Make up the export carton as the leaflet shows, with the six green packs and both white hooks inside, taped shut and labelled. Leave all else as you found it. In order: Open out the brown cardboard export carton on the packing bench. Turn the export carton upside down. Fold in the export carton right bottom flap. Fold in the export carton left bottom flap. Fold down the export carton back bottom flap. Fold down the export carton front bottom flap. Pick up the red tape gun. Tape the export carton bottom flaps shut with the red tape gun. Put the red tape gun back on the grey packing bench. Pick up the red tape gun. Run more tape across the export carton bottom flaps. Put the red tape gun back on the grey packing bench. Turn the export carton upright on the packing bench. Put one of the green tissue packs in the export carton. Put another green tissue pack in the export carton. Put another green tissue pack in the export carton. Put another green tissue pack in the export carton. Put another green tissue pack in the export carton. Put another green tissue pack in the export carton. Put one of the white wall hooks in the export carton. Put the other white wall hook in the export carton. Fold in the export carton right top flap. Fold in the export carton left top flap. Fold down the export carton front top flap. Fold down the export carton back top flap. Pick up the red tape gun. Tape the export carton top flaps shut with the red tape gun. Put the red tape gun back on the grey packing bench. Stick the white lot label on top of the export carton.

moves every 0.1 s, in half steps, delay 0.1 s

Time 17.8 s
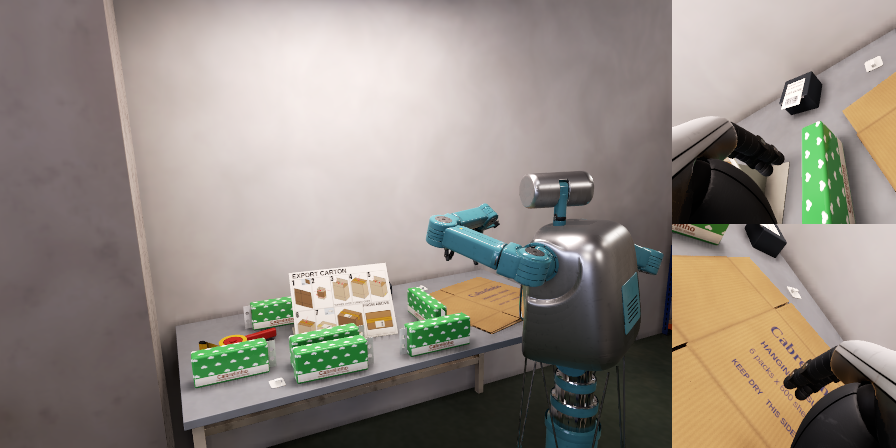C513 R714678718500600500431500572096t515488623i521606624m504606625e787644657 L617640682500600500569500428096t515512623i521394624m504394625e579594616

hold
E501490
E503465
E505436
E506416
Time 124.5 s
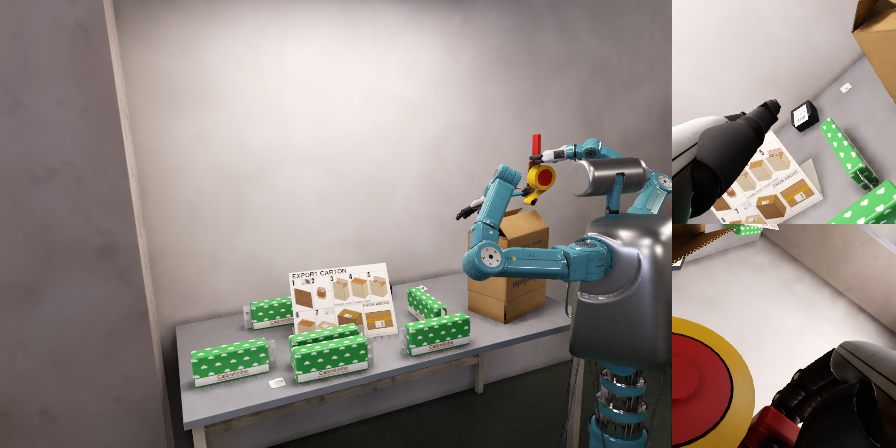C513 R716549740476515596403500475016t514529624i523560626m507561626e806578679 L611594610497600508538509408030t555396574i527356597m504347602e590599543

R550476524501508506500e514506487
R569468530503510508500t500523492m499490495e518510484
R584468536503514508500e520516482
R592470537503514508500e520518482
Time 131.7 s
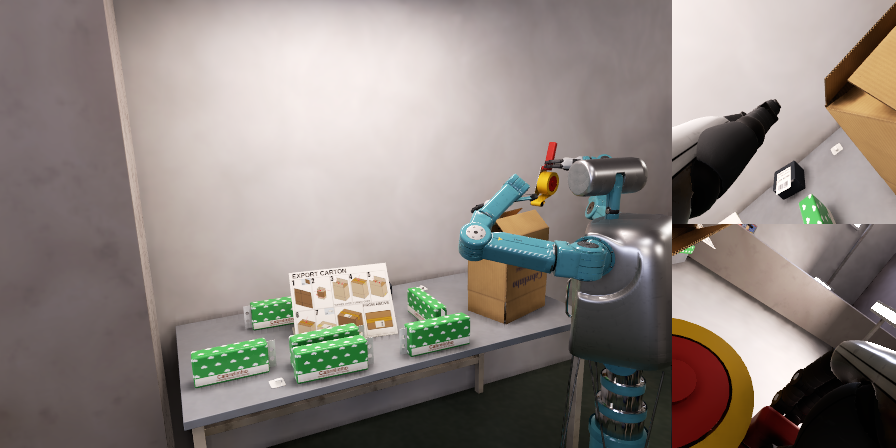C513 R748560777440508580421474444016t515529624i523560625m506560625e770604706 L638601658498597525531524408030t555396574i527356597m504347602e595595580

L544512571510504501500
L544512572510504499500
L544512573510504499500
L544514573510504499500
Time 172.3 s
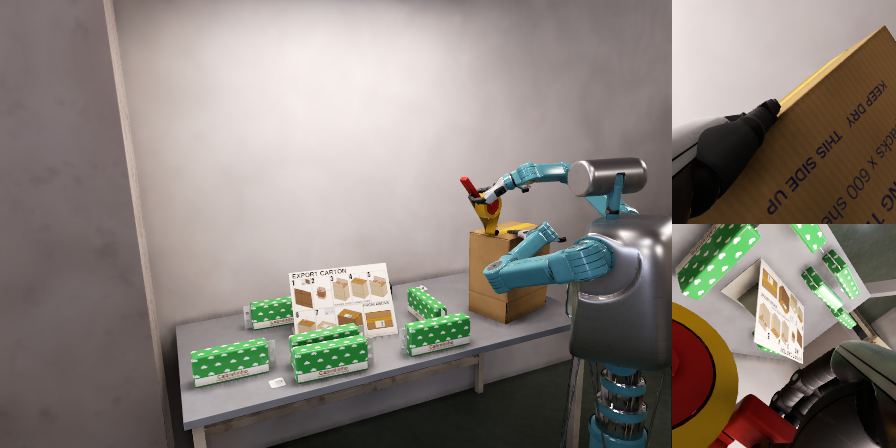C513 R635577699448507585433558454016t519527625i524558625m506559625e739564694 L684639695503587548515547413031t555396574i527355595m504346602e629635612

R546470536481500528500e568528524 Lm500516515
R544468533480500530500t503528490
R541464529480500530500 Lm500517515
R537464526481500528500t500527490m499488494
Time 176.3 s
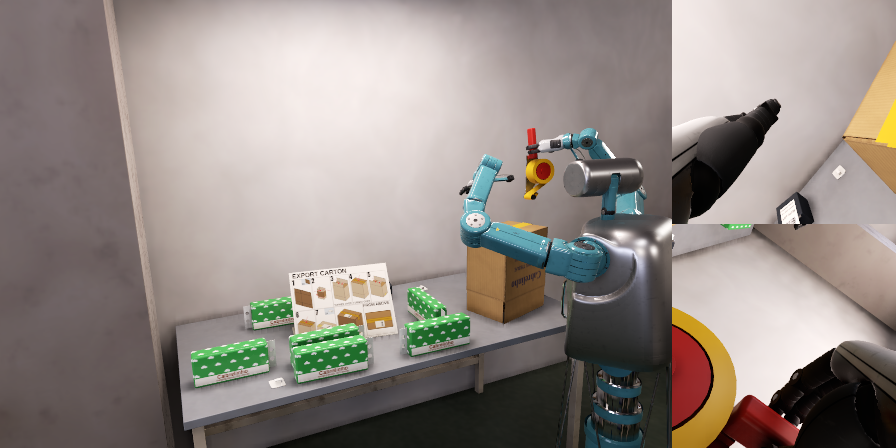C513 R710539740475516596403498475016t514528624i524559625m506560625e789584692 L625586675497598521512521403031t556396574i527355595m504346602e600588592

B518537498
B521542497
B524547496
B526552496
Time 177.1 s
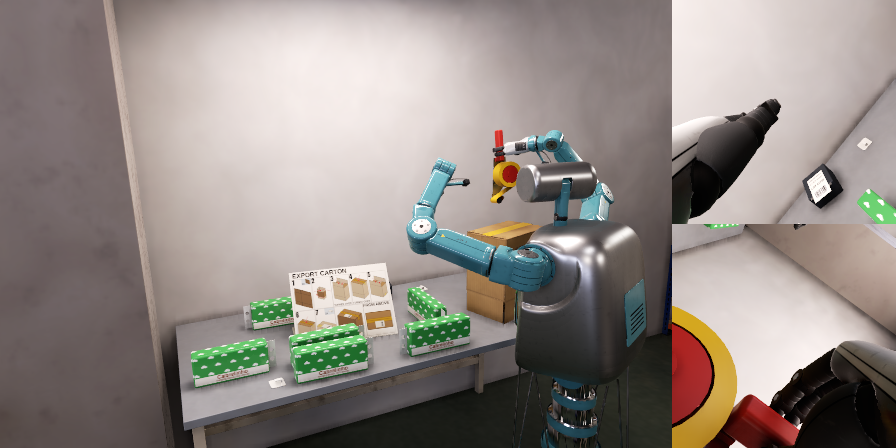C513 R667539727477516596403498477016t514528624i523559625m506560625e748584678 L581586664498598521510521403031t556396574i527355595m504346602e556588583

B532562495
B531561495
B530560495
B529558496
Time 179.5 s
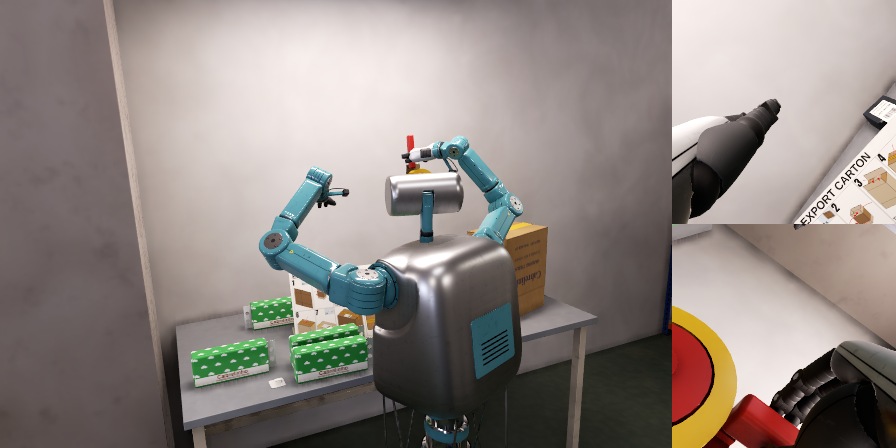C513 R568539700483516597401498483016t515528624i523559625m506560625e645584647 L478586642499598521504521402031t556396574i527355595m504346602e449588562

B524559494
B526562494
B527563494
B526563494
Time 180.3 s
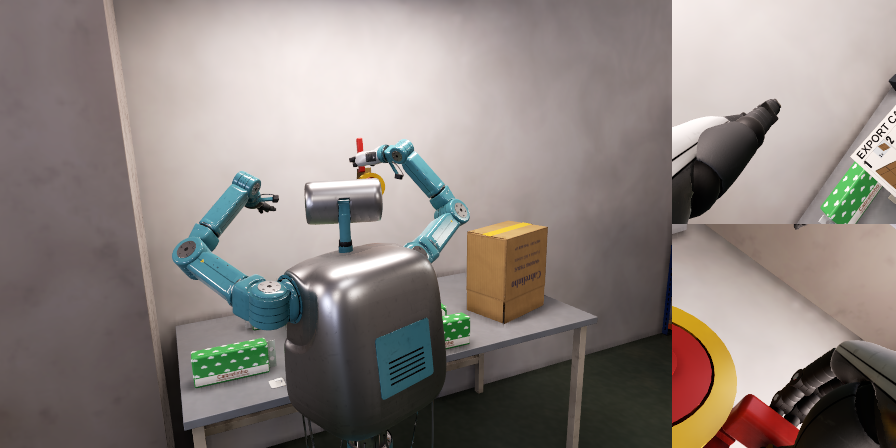C513 R516538684487515598401499487016t515528624i523559625m506560625e591584628 L424586630500598521501521402031t556396574i527355595m504346602e392588551

B523555495
B521551495
B519546496
B517541496
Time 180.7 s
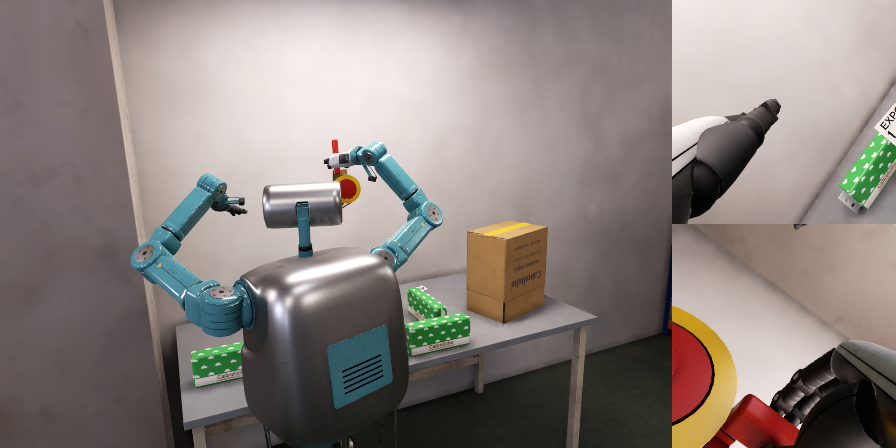C513 R493539678488516598401499488016t515528624i523559625m506560625e567584621 L400586625500598521499521402031t556396574i527355595m504346602e366588547

B515535497
B512529497
B509522498
B506515498
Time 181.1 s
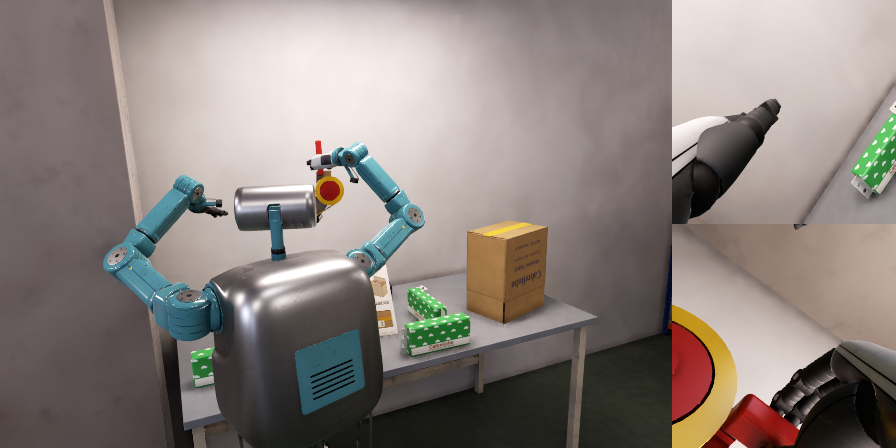C513 R478539675489516598401499489016t515528624i523559625m506560625e551584616 L385586623500598521498521402031t556396574i527355595m504346602e349588545

B503507499
hold
hold
hold
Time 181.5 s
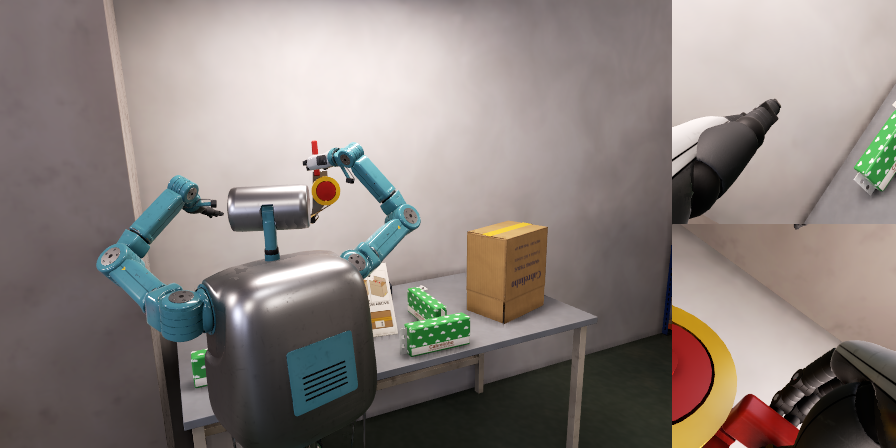C513 R476539674489516598401498490016t515528624i523559625m506560625e547583615 L383586623500598521498521402031t556396574i527355595m504346602e345588544

hold
hold
hold
hold
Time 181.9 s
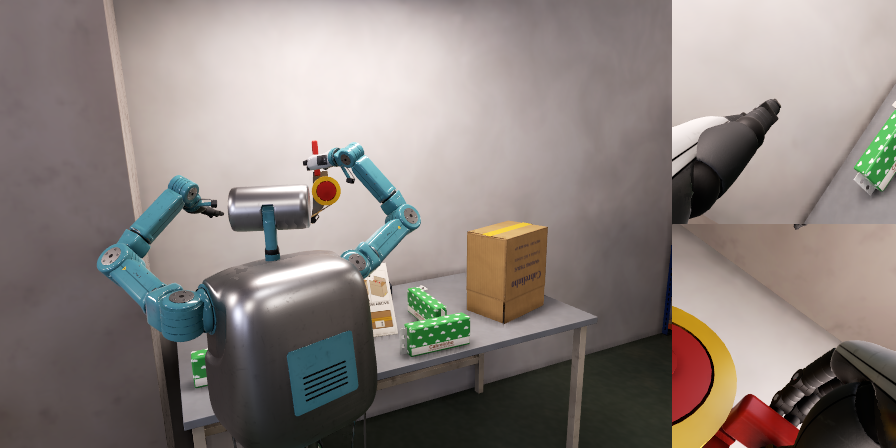C513 R476539674489516598401498489016t515528624i523559625m506560625e547584615 L383586623500598521498521402031t556396574i527355595m504346602e345588544

R488508498500502500500
R470520497500506500500
R448536498502510500500
R430550496502512500500
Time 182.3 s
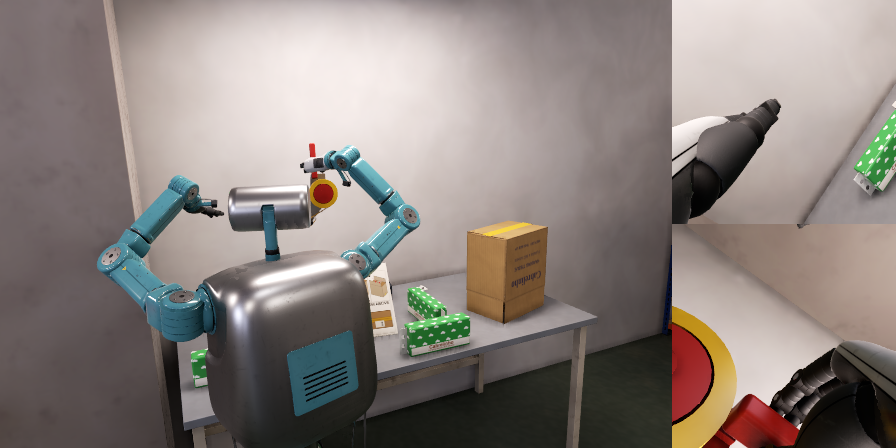C513 R472542674492516599400498493016t515528624i523559625m506560625e547584616 L383586623500598521498521402031t556396574i527355595m504346602e345588544

R420560495502514500500
R414564493502516500500
R412564493502516500500
R412564495502516500500e439478530
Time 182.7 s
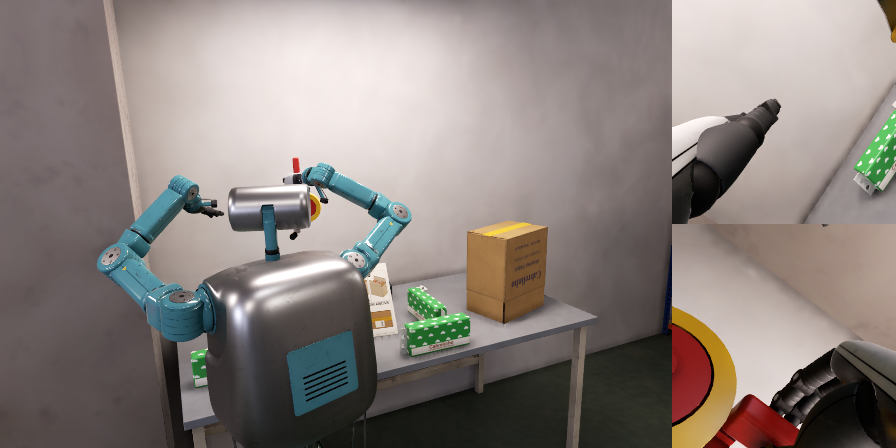C513 R455555673503514599400498504016t515528624i523559625m506560625e540582620 L383586623500598521498521402031t556396574i527355595m504346602e345588544

R412564495502516502500e429476530
R414562495502516502500e419480531
R414564495500516500500e407486531
R412564495502516500500e401490527
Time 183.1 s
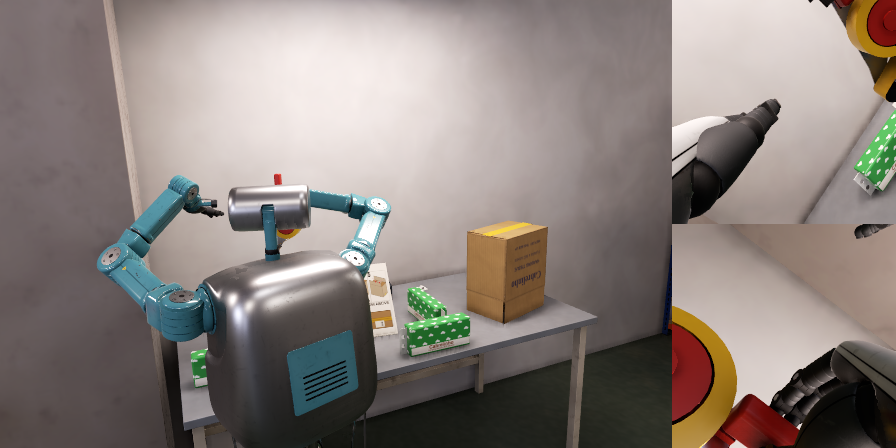C513 R437569672515513598401496516016t515528624i523559625m506560625e525578627 L383586622500598521498521402031t556396574i527355595m504346602e345588544

R412564495502516500500
R414564495502516500500
R414564497502516500500
R414564497502516500500
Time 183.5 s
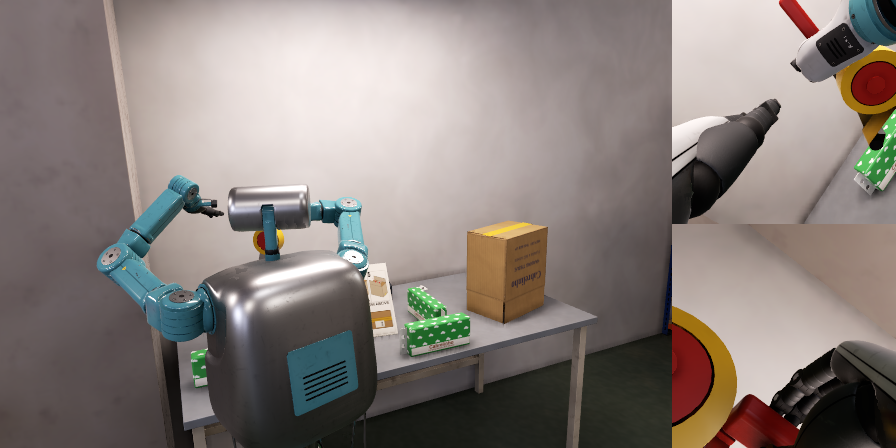C513 R418583671527512595404496528016t515528624i523559625m506560625e502577631 L383586623500598521498521402031t556396574i527355595m504346602e345588544

R412564495502516502500t499527490m499488495e384522492
R414564495502516502500e383526482
R418560495502514500500e391534478
R424556497500512500500e403534471
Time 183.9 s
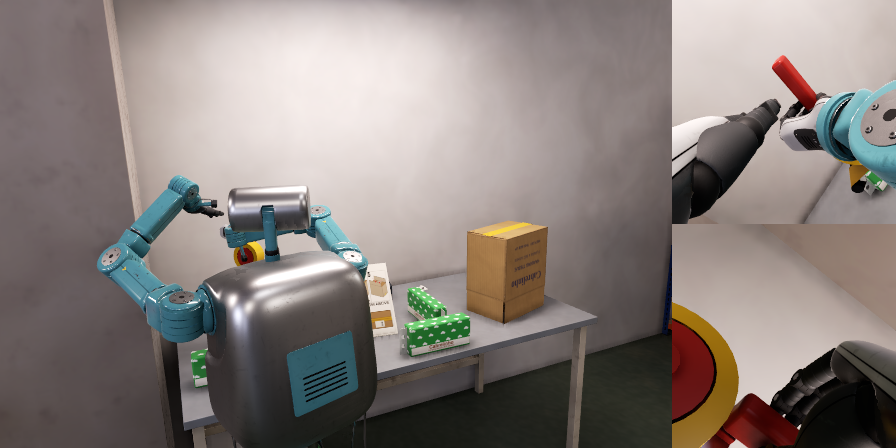C513 R400598670539511591409494540016t515528624i523559626m506560625e477583630 L383586623500598521498521402031t556396574i527355595m504346602e345588544

R444540496500510500500e427528472
R464528497500506500500
R484510501500502500500
hold
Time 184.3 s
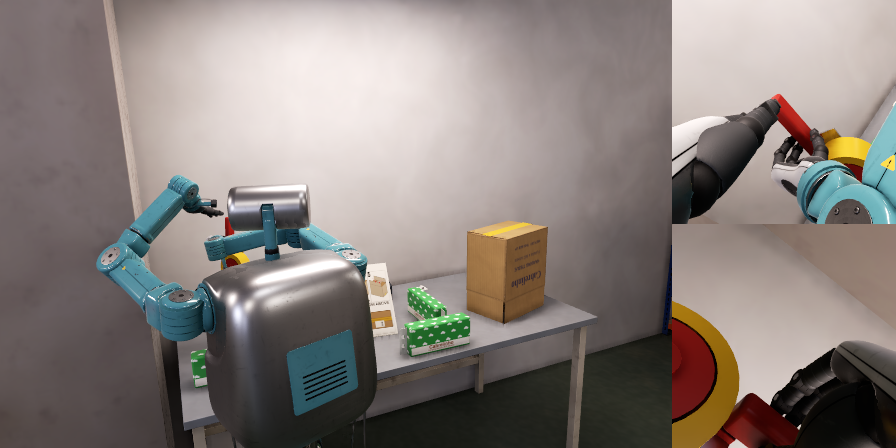C513 R389606669545511588412493546016t515528624i523559626m506560625e460589624 L383586622500598521498521402031t556396574i527355595m504346602e345588544

hold
hold
hold
hold
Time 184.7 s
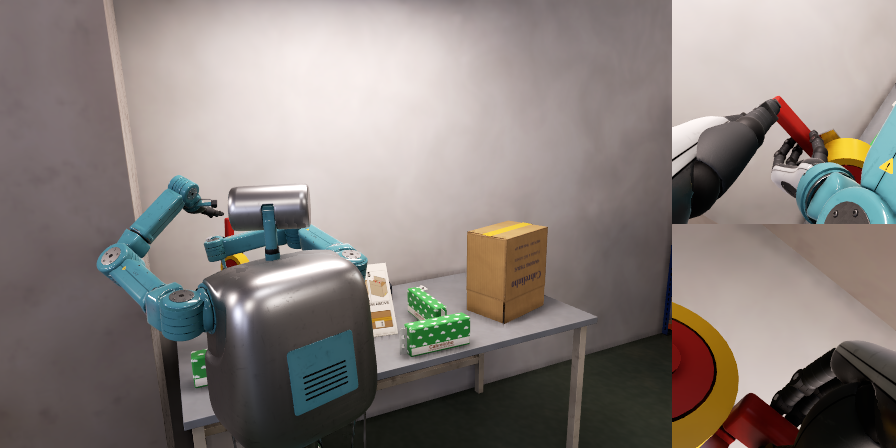C513 R389606670545511589411493546016t515528624i523559626m506560625e459590624 L383586623500598521498521402031t556396574i527355595m504346602e345588544

hold
R500496498
hold
hold
hold
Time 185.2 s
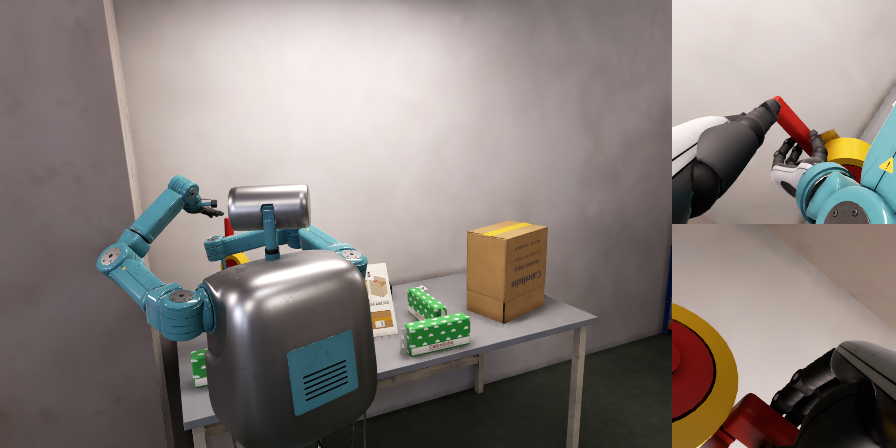C513 R389606669545511589411493546016t515528624i523559626m506560625e460590624 L383586623500598521498521402031t556396574i527355595m504346602e345588544

R502512500498502500500
R502530500496504502500
R502556502492506502500
R504574502490508504500
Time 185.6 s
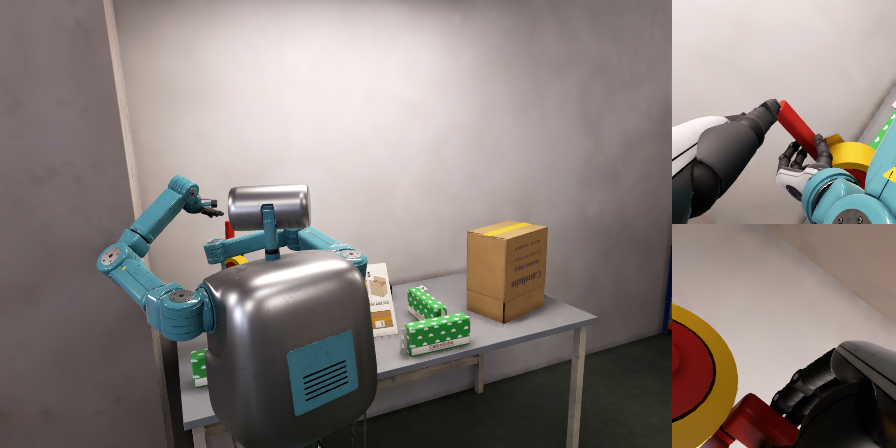C513 R389611669547513588412493548016t515528624i523559626m506560625e459591624 L383586622500598521498521402031t556396574i527355595m504346602e345588544

R506588502488510504500e486544498
R506592504488510504500e486546496
R506594504488510506500e484550495
R506594502488512506500e486552490
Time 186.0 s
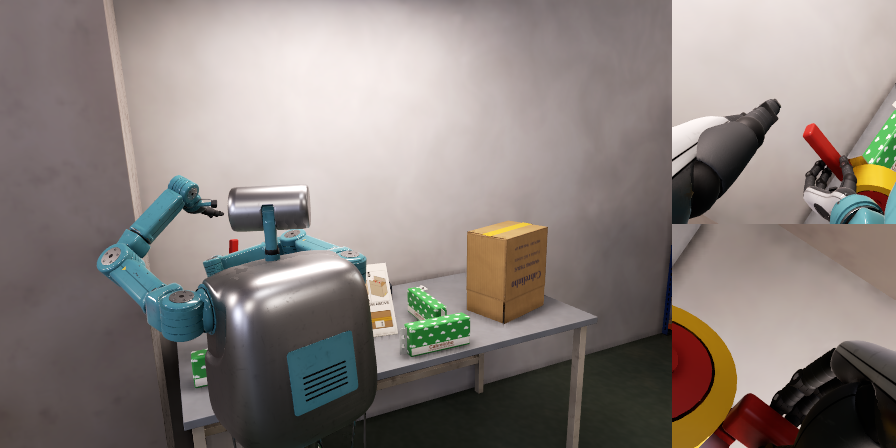C513 R391630670552522582416495554016t515528624i523559626m506560625e456601624 L383586623500598521498521402031t556396574i527355595m504346602e345588544

R506590504486512508500e488550490
R506582504484514511500e488546488
R508572506484518513500e485542484
R510564508483522517500e483536483
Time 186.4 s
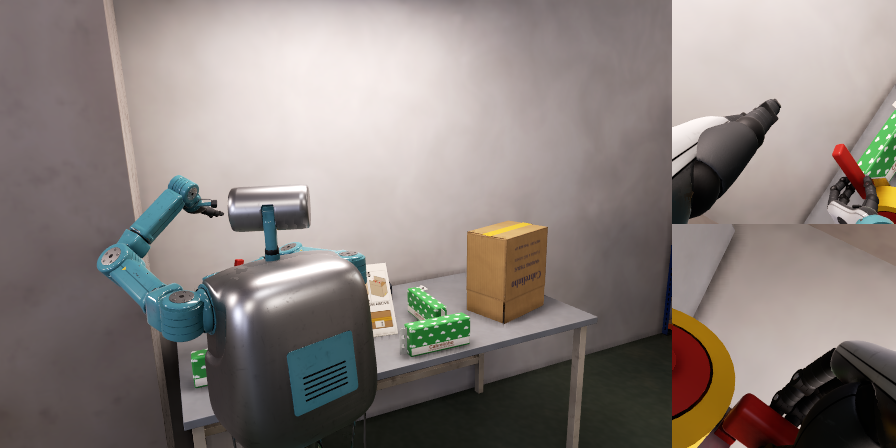C513 R393650671559534574423495564016t515528624i523559626m506560625e453612622 L383586623500598521498521402031t556396574i527355595m504346602e345588544

R512558508481522521500t497527490e486530486
R512554508481522521500
R512548508481520523500
R514542510483518525500
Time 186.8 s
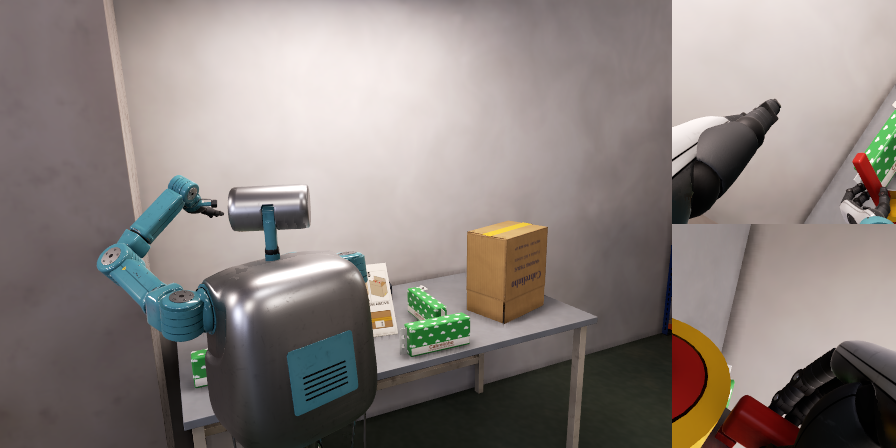C513 R395663672564551557436495576016t515528624i523559626m506560625e450619618 L383586623500598521498521402031t556396574i527355595m504346602e345588544

R516534511483514529500
R516534509481512529500
R516536509481510531500
R516538507481510531500
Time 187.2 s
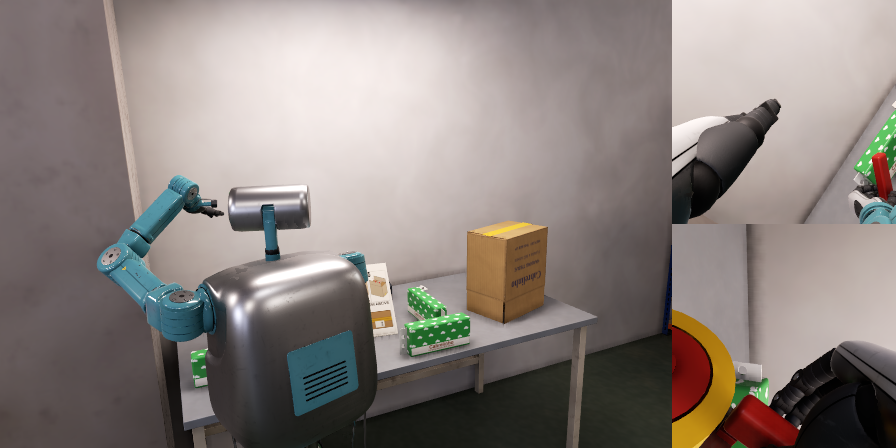C513 R398672674556571543446492584016t514528624i523559626m506560625e454622620 L383586622500598521498521402031t556396574i527355595m504346602e345588544

R518540507481510531500
R516544507481508531500
R516548509483506531500e547518518
R516548507483504531500
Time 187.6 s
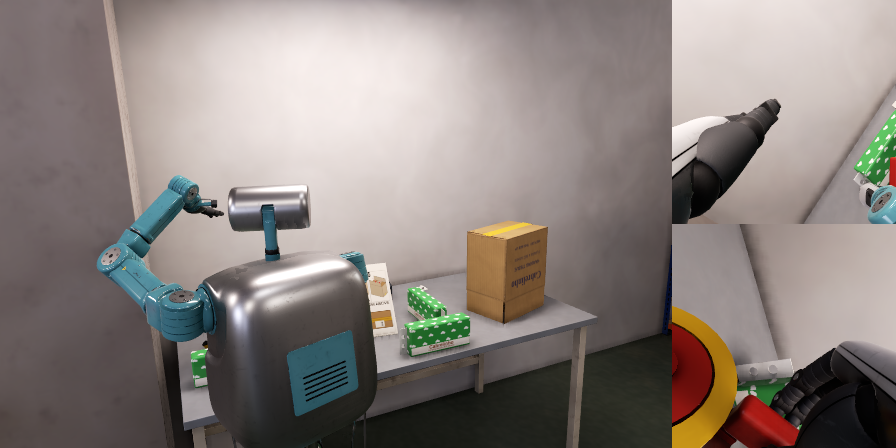C513 R401682675540587529453492588016t514528624i523559625m506560625e463627625 L383586622500598521498521402031t556396574i527355595m504346602e345588544

R514548508483504531500
R514552506483504531500
R512552506485502531500
R512552506485500531500
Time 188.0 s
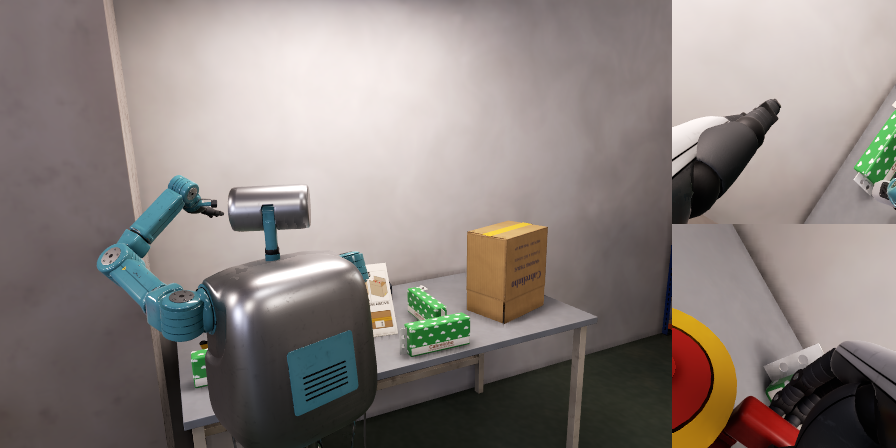C513 R404693676519597517458493590016t513528624i523559625m506560625e474632628 L383586622500598521498521402031t556396574i527355595m504346602e345588544

R510548506487500526500
R508544504489500524500
R506536502491500518500
R506526502492500514500
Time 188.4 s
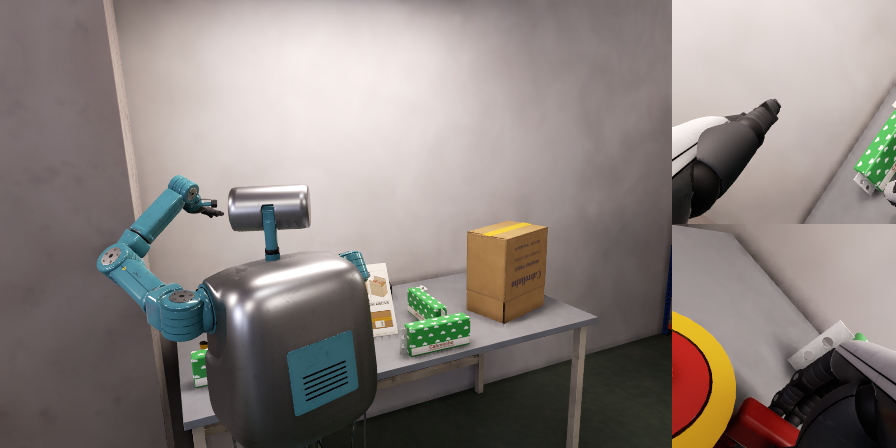C513 R405704677499600507459493591016t513528624i523559625m506560625e482639627 L383586622500598521498521402031t556396574i527355595m504346602e345588544

R504516500496500510500t501527490m500488495
R502510500498500504500
R500506500
hold
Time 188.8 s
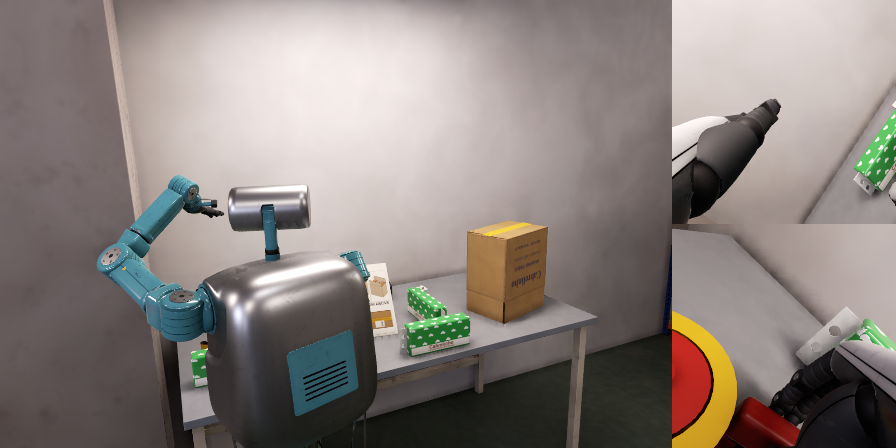C513 R405707677493600505460493591016t513528624i523559625m507560626e485641627 L383586622500598521498521402031t556396574i527355595m504346602e345588544

hold
hold
R500500500500500502500t501514496i499494498m499493497
Rt499500500i500499500m500499500
Rt500499500i500501500m500501500
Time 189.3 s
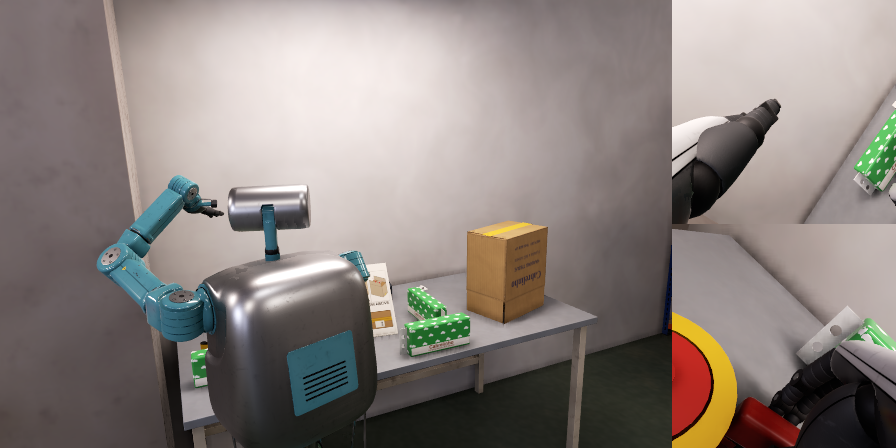C513 R405708677493600505460493591017t513528624i523559625m507561626e484642626 L383586622500598521498521402031t556396574i527355595m504346602e345588544

Rt500499500i500502500m500502500
Rt500499500i500502500m500502500
Rt500498500i500503500m500503500
Rt501493500i500509500m500509500
Rt502489500i500514500m500513499
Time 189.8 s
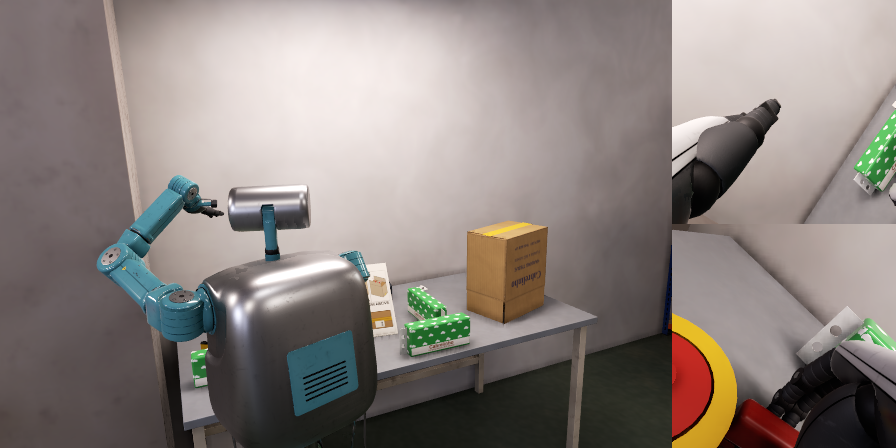C513 R405708677492600505460493591023t512525625i524562626m507564626e485642626 L383586622500598521498521402031t556396574i527355595m504346602e345588544

Rt502492500i500513500m500511499
Rt502497500
hold
hold
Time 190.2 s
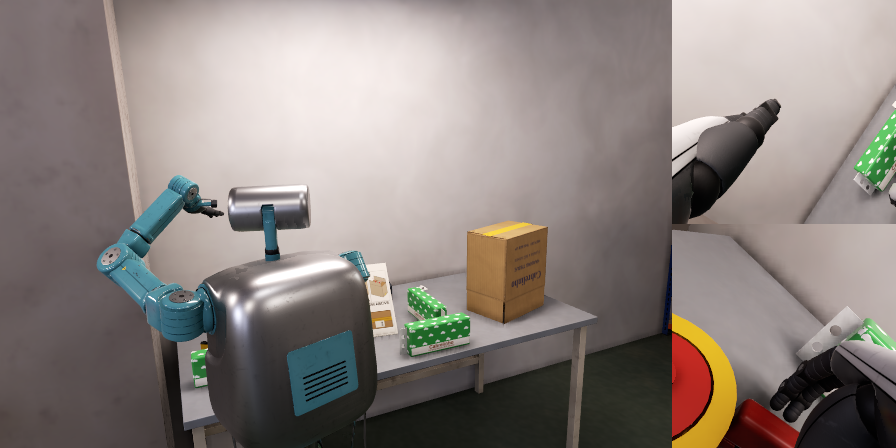C513 R405708677493600505460493591046t514516625i524576626m507577625e485642626 L383586622500598521498521402031t556396574i527355595m504346602e345588544

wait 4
R498500498498498500500
R496500498498496500500
R492502496496494500500e494490504
R490504494492490500500
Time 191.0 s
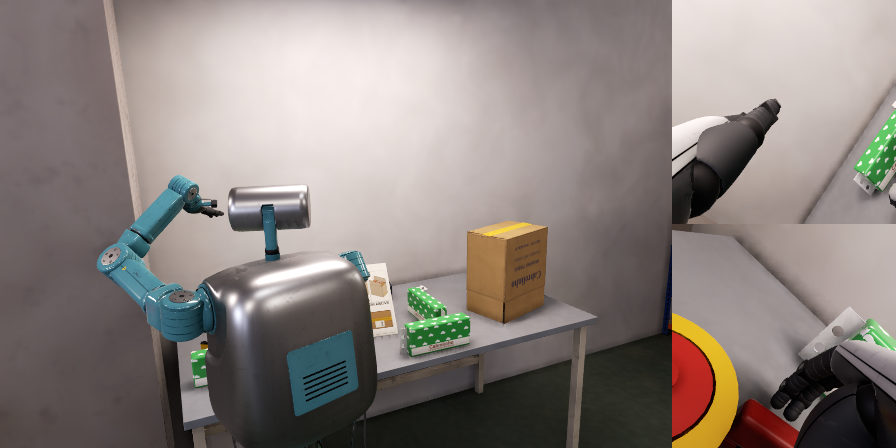C513 R405708677493600504459494591046t515516625i524577626m507577625e484642627 L383586622500598521498521402031t556396574i527355595m504346602e345588544

R490502494492490500500
R488502492492490500500
R490502494494492500500
hold
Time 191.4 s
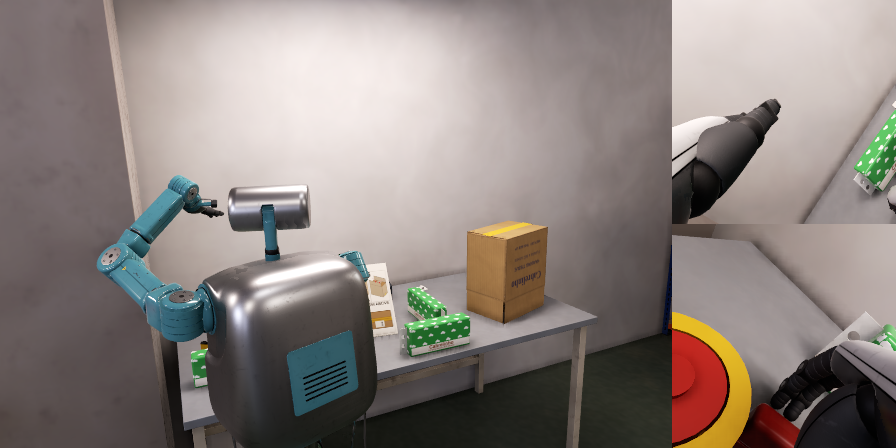C513 R403708675493600498453499588046t515516625i524577626m507577625e482640627 L383586622500598521498521402031t556396574i527355595m504346602e345588544

R498500500498498500500
hold
hold
hold
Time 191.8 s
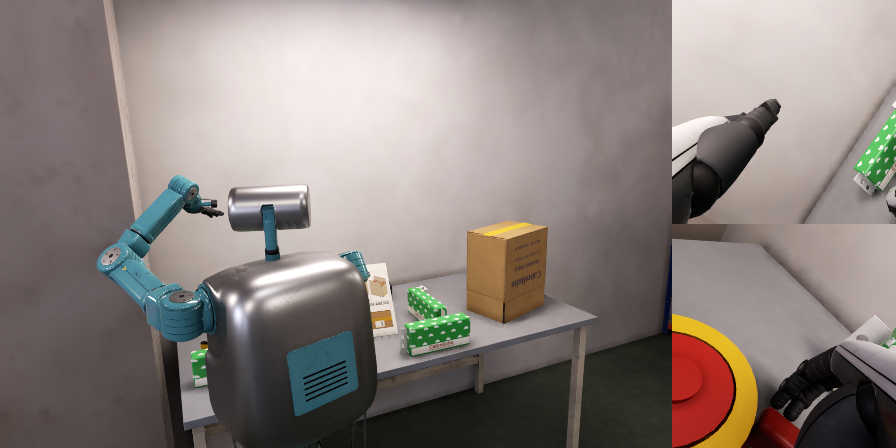C513 R402708675492600495451500587046t515516625i524577626m507577625e482640627 L383586622500598521498521402031t556396574i527355595m504346602e345588544

hold
hold
R502502500
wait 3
Rt500507500i500495500m500495500
hold
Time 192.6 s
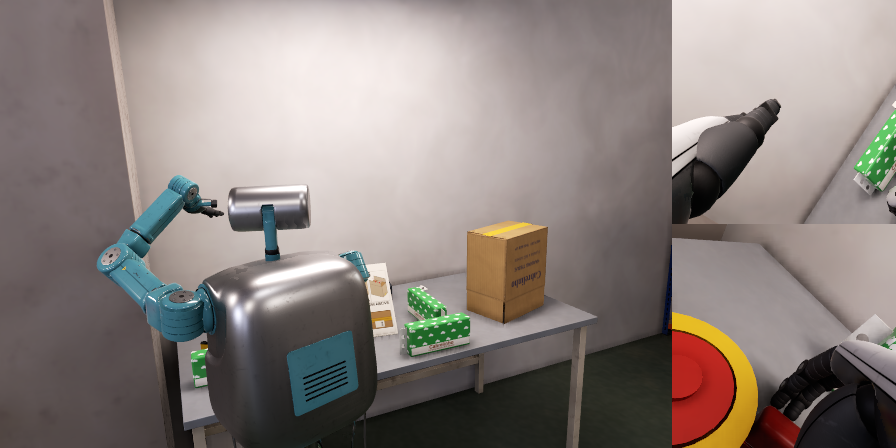C513 R402709675492600496450500587045t515516625i524577626m507577625e482640627 L383586622500598521498521402031t556396574i527355595m504346602e345588544

Rt500507500i500494500m500495500
Rt500505500i500494500m500495500
Rt500505500i500494500m500495500
Rt500505500i500494500m500495500
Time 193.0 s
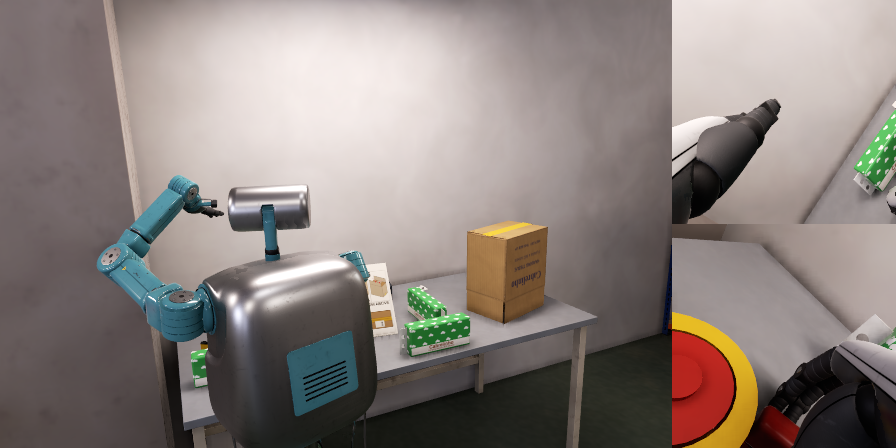C513 R402709675492600496451500587029t515525625i524569626m507570625e482640627 L383586622500598521498521402031t556396574i527355595m504346602e345588544

Rt500505500i500494500m500495500
Rt500505500i500494500m500495500
Rt500500499i500494500m500495500
Ri500499499m500495500
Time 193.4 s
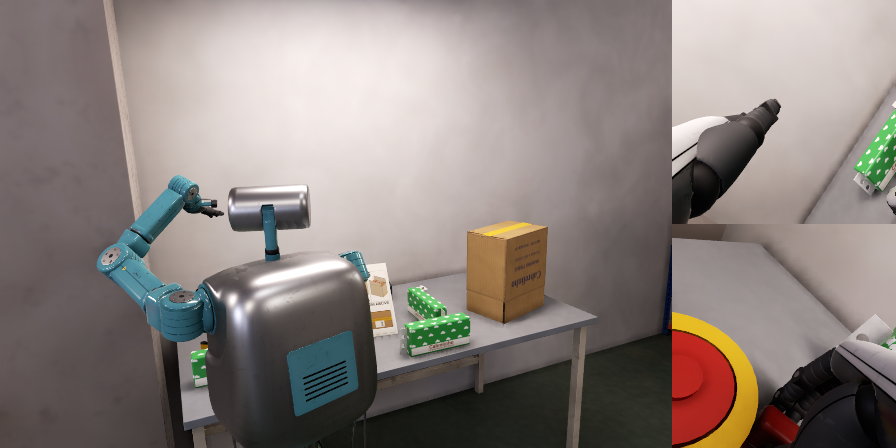C513 R402709675492600496451500587019t515529625i524563626m507564625e482640627 L383586622500598521498521402031t556396574i527355595m504346602e345588544

Rt500507498i500496498m500498499
Rt501518496i499493498m499496498
Rt502526492i498489497m499492496
Rt503527491i498487496m499490495
Ri498486495m499489495
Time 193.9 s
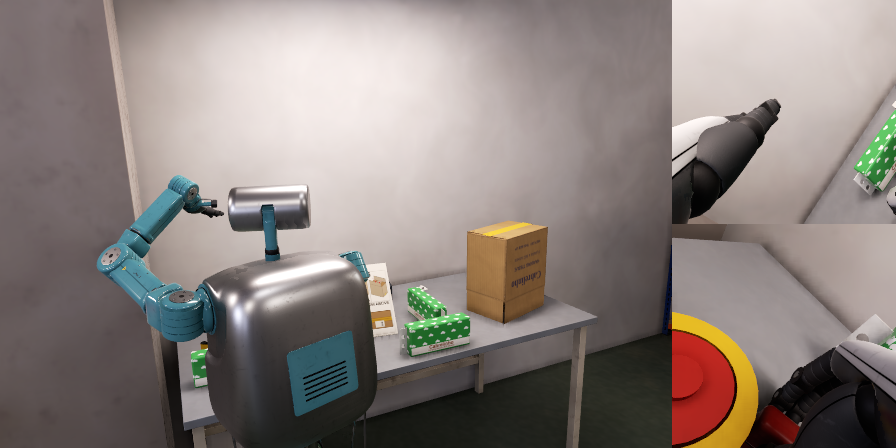C513 R402709675492600496451500587016t515531624i524562626m506562625e482640627 L383586622500598521498521402031t556396574i527355595m504346602e345588544

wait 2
R498492500504500496500
R496480498506500490500
R494464496509500482500
R492452496515500473500
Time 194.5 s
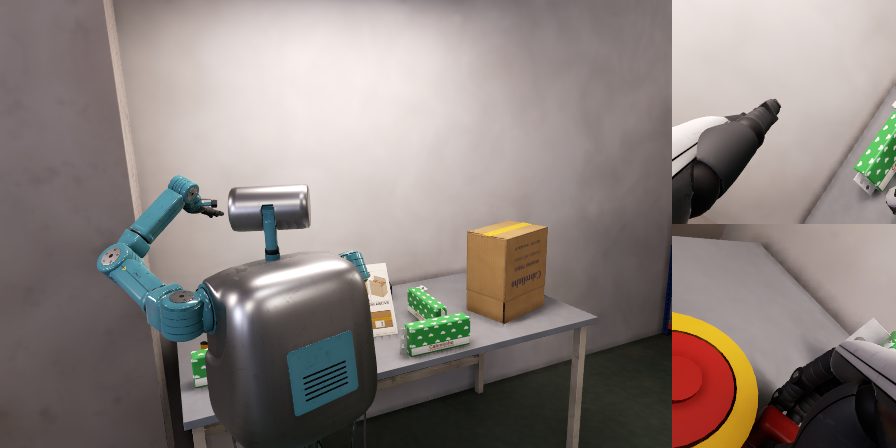C513 R402707675496600498451500587016t515530625i525561626m506562625e481639627 L383586623500598521498521402031t556396574i527355595m504346602e345588544

R490444494517500469500
R490442494517500467500
R488444494517498467500
R488446492517498467500
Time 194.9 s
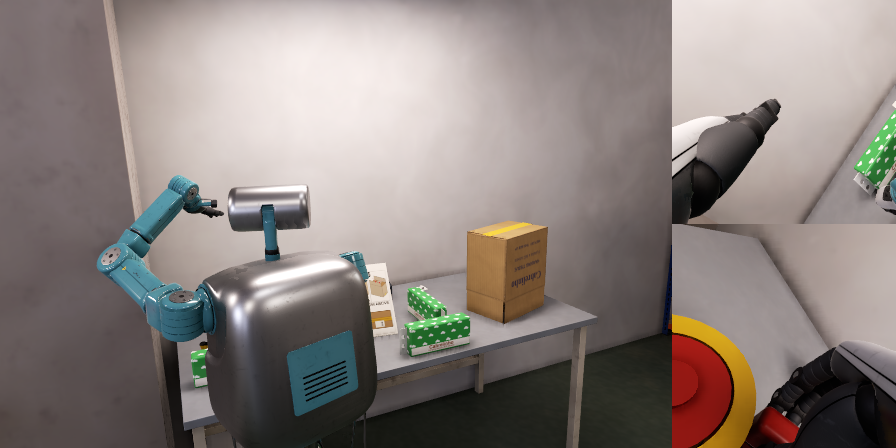C513 R401696674517598510450499587016t515530625i525561625m506562625e474633628 L383586622500598521498521402031t556396574i527355595m504346602e345588544

R488450492517496467500
R486454490517494467500
R486456490519494469500
R486458490519494469500
